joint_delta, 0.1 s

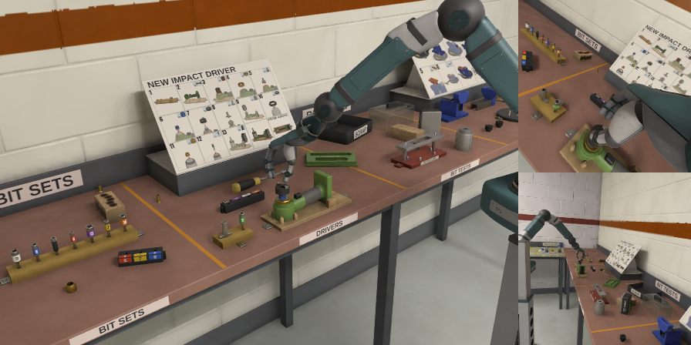R joints 48 32 101 6 23, 496 -451 144, 24 9 -97, 40 -92 1, 33, tips 15 22 124, 21 70 126, 4 70 126. Torso joints 755. Base. Camera 1047 657 690, -37 -84 -40, -90 42 -4

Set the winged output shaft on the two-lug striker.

R474518444544460494t500504500i500498500m500497500 B500500500
